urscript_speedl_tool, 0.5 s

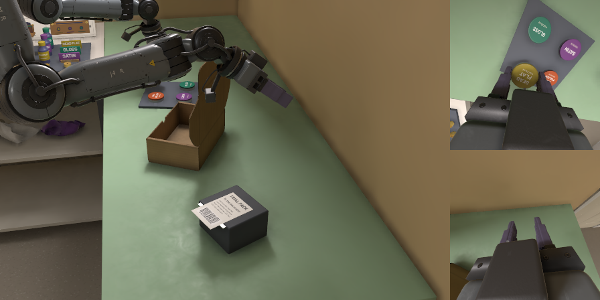R 127 485 986, 80 59 6, 20 -17 -97, 40. L -224 681 1619, 14 99 4, 25 0 -97, 54. Camera 1637, 0 54 84, 100 -1 0

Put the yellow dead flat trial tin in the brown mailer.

speedl(in_tool([0.000, 0.000, 0.000, 0.00, 0.00, 0.00]), a=5) # right
rq_move(147) # right
speedl(in_tool([0.003, 0.204, -0.049, -0.04, 0.00, 0.28]), a=5) # left
rq_move(146) # left
